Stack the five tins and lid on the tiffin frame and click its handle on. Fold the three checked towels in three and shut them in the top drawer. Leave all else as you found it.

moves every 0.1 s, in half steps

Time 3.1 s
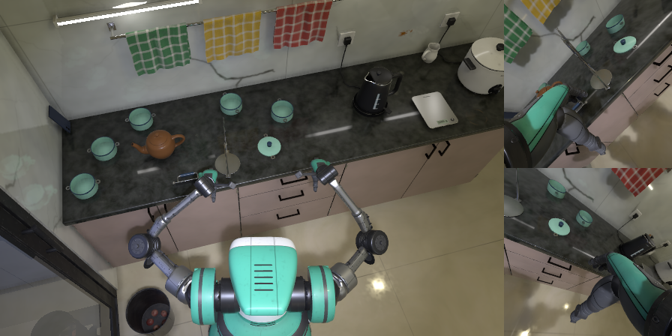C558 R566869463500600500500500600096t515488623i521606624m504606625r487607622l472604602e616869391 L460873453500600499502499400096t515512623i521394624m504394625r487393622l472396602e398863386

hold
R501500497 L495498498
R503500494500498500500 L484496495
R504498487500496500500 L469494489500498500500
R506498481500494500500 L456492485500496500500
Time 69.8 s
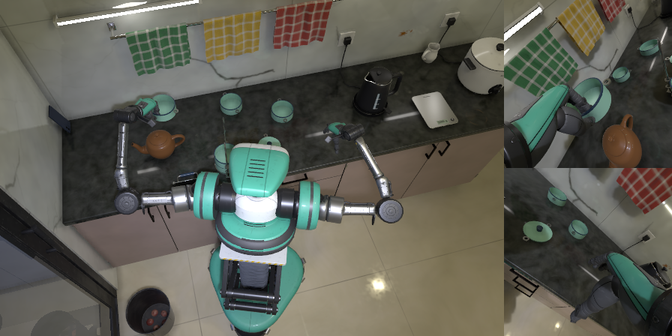C558 R589867509500600500468500595096t515488623i521606624m504606625r487607622l472604602e632851416 L399836521508597521460523411000t515462624i523450626m507449625r490457556l478458551e378850428

L567476477498536501500
L565480482500536500500
L564482485499534498500
L565484486499534498500
L566486488497534499500
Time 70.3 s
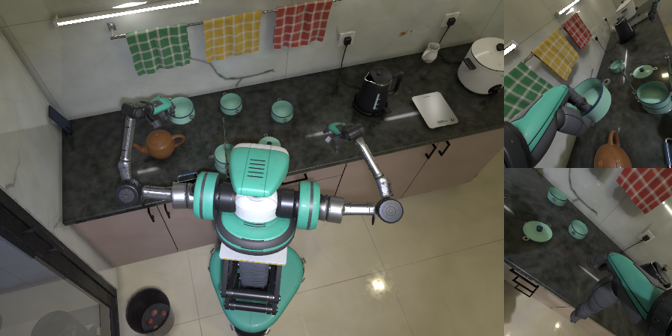C558 R589867509500600500468500595096t515488623i521606624m504606625r487607622l472604602e632851416 L417831516514598517434522428000t515462624i523450626m507449625r490457556l478458551e377852440

L566486488498536501500
L563486487500536500500
L565486486499534498500
L565486486499534498500
L566484488500534500500
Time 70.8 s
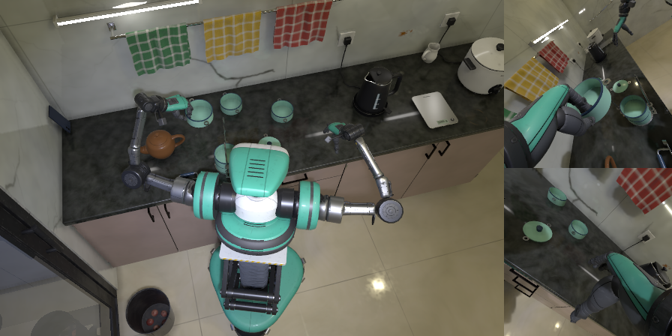C558 R589867509500600500468500595096t515488623i521606624m504606625r487607622l472604602e632851416 L435827512518598511414521453000t515462624i523450626m507449625r490457556l478458551e381856462

L566484488500534500500
L566486488500534500500
L563492487500534500500
L559514487499532498500e517506529
L549540490499526498500
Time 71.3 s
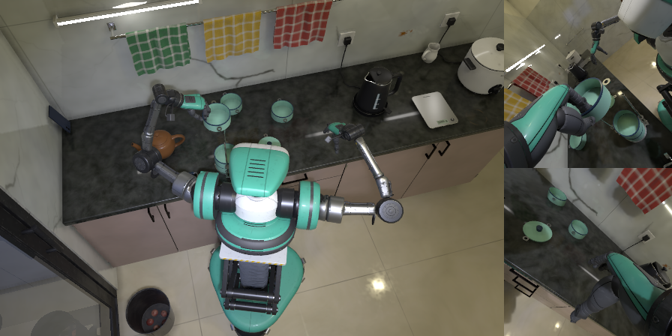C558 R589867509500600500468500595096t515488623i521606624m504606625r487607622l472604602e632851416 L452826509520598505404520482000t515462624i523450626m507449625r490457556l478458551e389856479

L529560494499516498500
L510564497
L500558500
L500546500500500500500
L500532500
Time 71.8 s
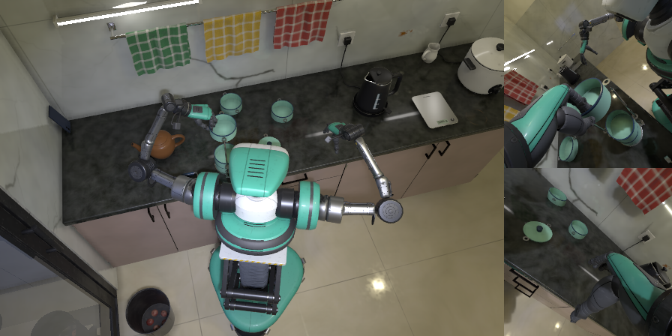C558 R589867509500600500468500595096t515488623i521606624m504606625r487607622l472604602e632851416 L456841508520598503403521489000t515462624i523450626m507449625r490457556l478458551e384862470

L500520500
L500508500
hold
hold
hold
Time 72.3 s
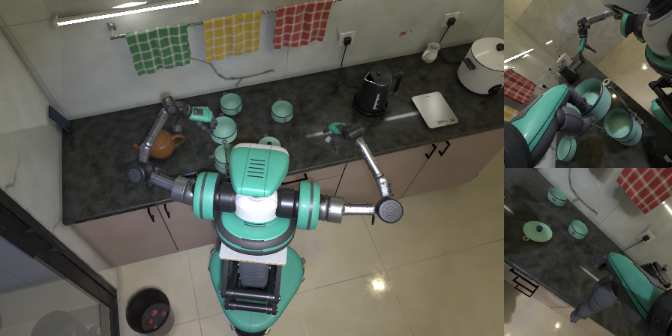C558 R589867509500600500468500595096t515488623i521606624m504606625r487607622l472604602e632851416 L456844508520598503403521489000t515462624i523450626m507449625r490457556l478458551e382862467

L500500500499500498500
L501502502497502499500
L501502502496504500500
L501502502
L501504502497502499500
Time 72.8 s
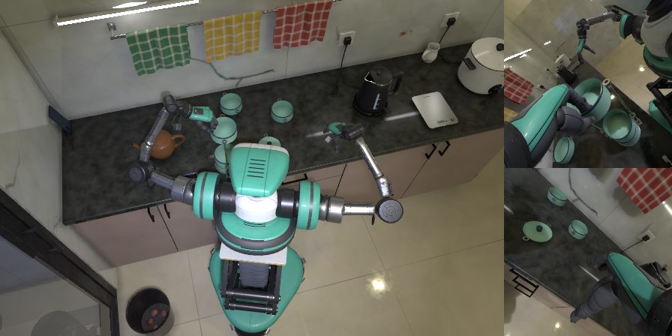C558 R589867509500600500468500595096t515488623i521606624m504606625r487607622l472604602e632851416 L456845508521598500403520490000t515462624i523450626m507449625r490457556l478458551e383863468

L501506502497502499500t507469484i495517492
L500508500
L500510500
L500512500
L500510500
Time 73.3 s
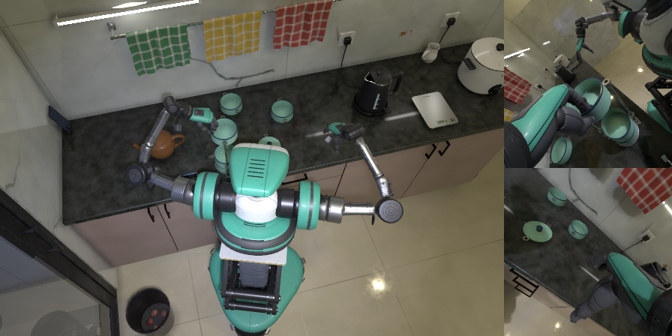C558 R589867509500600500468500595096t515488623i521606624m504606625r487607622l472604602e632851416 L456848509521598499403521491000t515462623i524450626m507449625r490457556l478458551e382863466

L500510500
L500510500
L500510500
L500510500
L499508498
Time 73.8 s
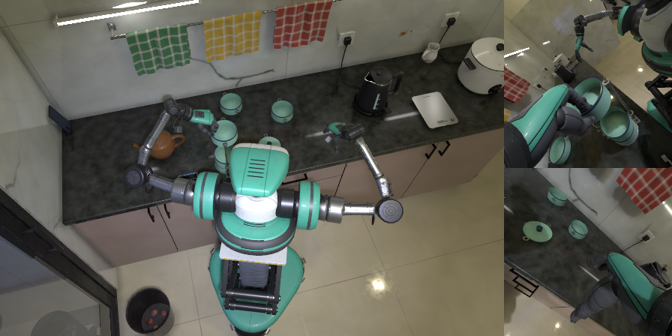C558 R589867509500600500468500595096t515488623i521606624m504606625r487607622l472604602e632851416 L456851509521598499403521491000t515462623i524450626m507449625r490457556l478458551e381863463

L499504498
hold
hold
L502506499
L502512499
L500520500
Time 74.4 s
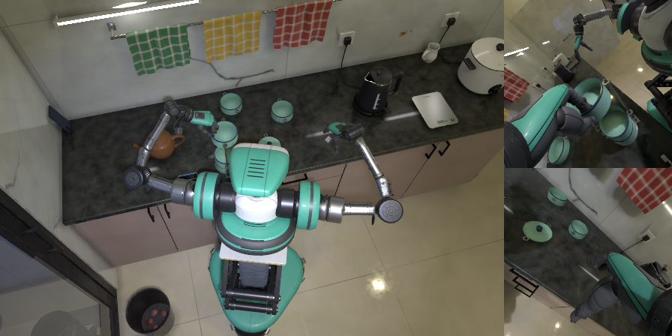C558 R589867509500600500468500595096t515488623i521606624m504606625r487607622l472604602e632851416 L456853509521598499403521491000t515462623i524450626m507449625r490457556l478458551e380862460

L500528500
L500538500
L500546500
L500550500
L500552500
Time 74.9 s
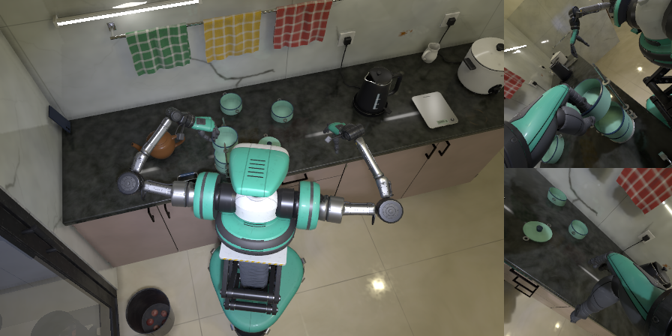C558 R589867509500600500468500595096t515488623i521606624m504606625r487607622l472604602e632851416 L456864509521598499403520491000t515462623i524450626m507449625r490457556l478458551e378851447

L500552500
L500552500t506469485m497519488
L500546500
L500540500
L502534499
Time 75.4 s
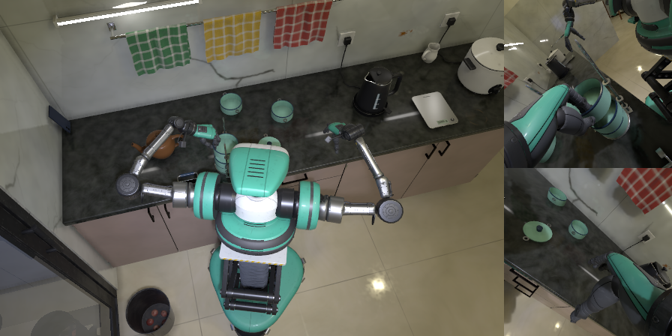C558 R589867509500600500468500595096t515488623i521606624m504606625r487607622l472604602e632851416 L457877509521598499403521491000t515462624i524450626m507450625r490457556l478458551e378847441

L500526500500500500500
L500516500
L500510500
hold
hold
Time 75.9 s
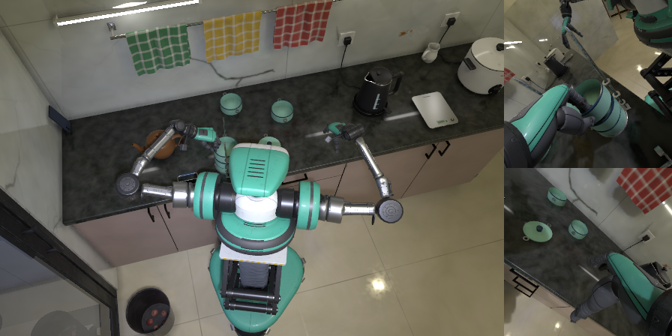C558 R589867509500600500468500595096t515488623i521606624m504606625r487607622l472604602e632851416 L456882509521598499403521491000t515462624i524450626m507450625r490457556l478458551e378846440

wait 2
L500500500
L500502500
L500504500
L499506498
L499508498
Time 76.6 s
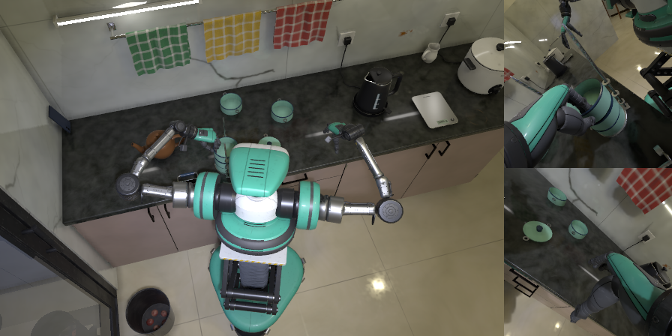C558 R589867509500600500468500595096t515488623i521606624m504606625r487607622l472604602e632851416 L456883509521598499403521491000t515462624i524450626m507450625r490457556l478458551e378846440

L500506500500500500500
L500506500
L500506500
L500506500
L500506500
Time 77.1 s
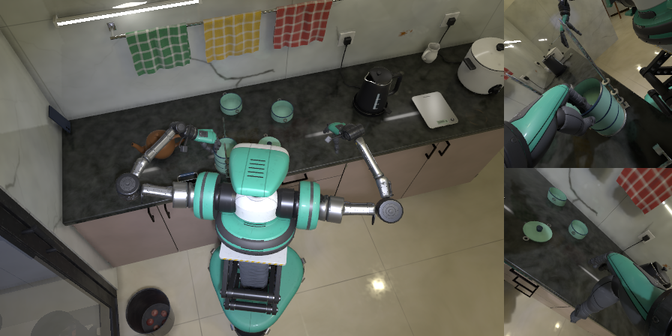C558 R589867509500600500468500595096t515488623i521606624m504606625r487607622l472604602e632851416 L456885509521598499403521491000t515462624i524450626m507450625r490457556l478458551e378846440

L500498500
hold
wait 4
L500500500t505476490i496513495m498514491
Lt502491497i499505498m499505497
Lt500501500i499500500m500499500
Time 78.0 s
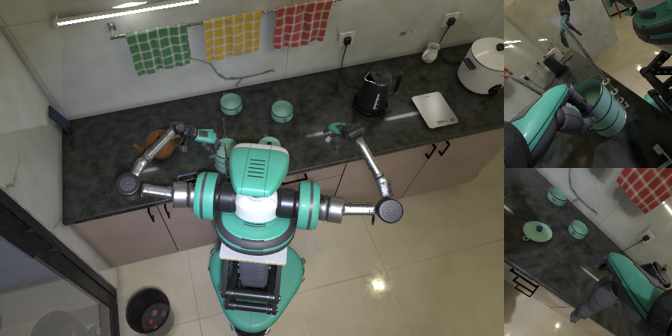C558 R589867509500600500468500595096t515488623i521606624m504606625r487607622l472604602e632851416 L456885509521598499403520491000t516463624i526449626m506449625r490457556l478458551e378846440

Lt500501500i499499500
Lt500501500i499498500m500498500
Lt500502499i500496500
Lt500505500i500491501m500493500r500501501l500501501
Lt500511500i500484500m500487499r500501502
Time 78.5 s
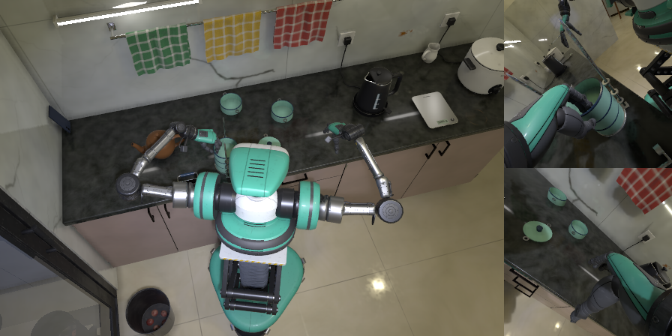C558 R589867509500600500468500595096t515488623i521606624m504606625r487607622l472604602e632851416 L456885509521598499403521491010t515468624i525442626m507443625r490458556l478459551e378846440

Lt500509501i499489500m500488500r500502506l501502505
Lt500504500i499495499r500501504l501501504
Lt500499500l501501506
Lr500502503
Lr500502503l501501503
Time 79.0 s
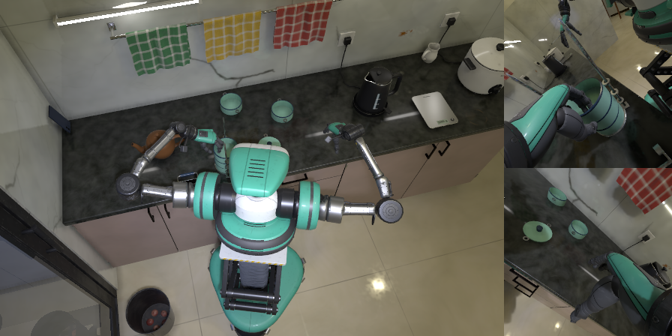C558 R589867509500600500468500595096t515488623i521606624m504606625r487607622l472604602e632851416 L456885509521598499403521491024t515473624i524434626m507433625r490460563l478461558e378846440

Lr500501503
Ll500500501
hold
Lr500499501
L500498500t500503500i500497500m500497500r500499501
L499488498t500508500i500492500m500492500r500499501
L499478498
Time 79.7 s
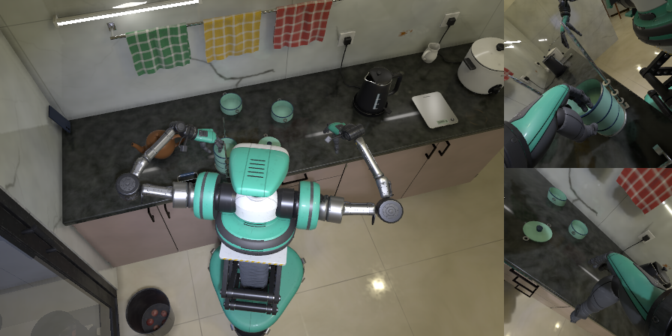C558 R589867509500600500468500595096t515488623i521606624m504606625r487607622l472604602e632851416 L456883509521598499403521491034t515478624i524429626m507428626r490460566l478461560e378846440

L497462499i500495500
L494450501
L488438511500498500500
L476436524500494500500
L460458544500490500500
